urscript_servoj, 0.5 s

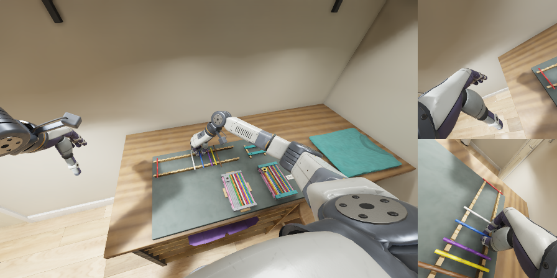R joints 44 39 -48 80 84 -68 -54, 575 -195 837, 0 0 -100, 25 97 0, 0, tips 15 37 125, 16 54 126, 7 44 73, -9 40 66, -22 39 59. L joints 89 55 -80 118 61 -82 64, 546 201 1069, 0 0 -100, -100 0 0, 96, tips 15 12 123, 21 -106 124, 4 -106 125, -13 -107 122, -28 -104 102. Torso joints 717. Base. Camera 123 -34 1430, 64 -30 -71, -42 -91 0
servoj([0.7751, 0.6876, -0.8334, 1.3962, 1.4703, -1.1932, -0.9381]) # right
rq_move(255) # right
set_thumb([0.015, 0.037, 0.125]) # right
set_index([0.016, 0.054, 0.126]) # right
set_middle([0.007, 0.044, 0.073]) # right
set_ring([-0.009, 0.040, 0.066]) # right
set_little([-0.022, 0.039, 0.059]) # right
servoj([1.5455, 0.9517, -1.3893, 2.0608, 1.0572, -1.4257, 1.1129]) # left
rq_move(0) # left
set_thumb([0.015, 0.012, 0.123]) # left
set_index([0.021, -0.106, 0.124]) # left
set_middle([0.004, -0.106, 0.125]) # left
set_ring([-0.013, -0.107, 0.122]) # left
set_little([-0.028, -0.104, 0.102]) # left
set_torso([0.717])
set_base([0.000, 0.000, 0.0000])

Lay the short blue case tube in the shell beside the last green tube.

servoj([0.7837, 0.6936, -0.8299, 1.4106, 1.4722, -1.2047, -0.9238]) # right
set_thumb([0.016, 0.039, 0.124]) # right
set_index([0.017, 0.051, 0.125]) # right
set_middle([0.007, 0.044, 0.072]) # right
set_ring([-0.010, 0.040, 0.064]) # right
set_little([-0.022, 0.040, 0.057]) # right
set_base([0.000, 0.000, -0.0001])
